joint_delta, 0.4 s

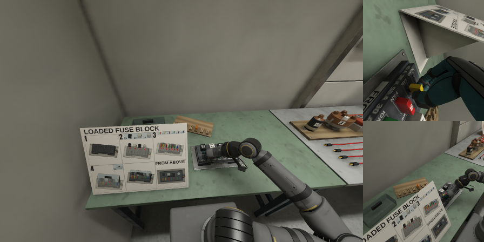R joints 110 89 111 140 -54 58 -70, 362 -17 65, 52 1 -85, 3 100 3, 4, tips 13 30 104, 17 45 105, 4 46 104. Torso joints 475. Base. Camera 23 151 596, 75 -7 -65, -9 -100 0

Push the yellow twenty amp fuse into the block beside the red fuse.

R503503474506483487493496t506534480i499477487m500489494 B500500500
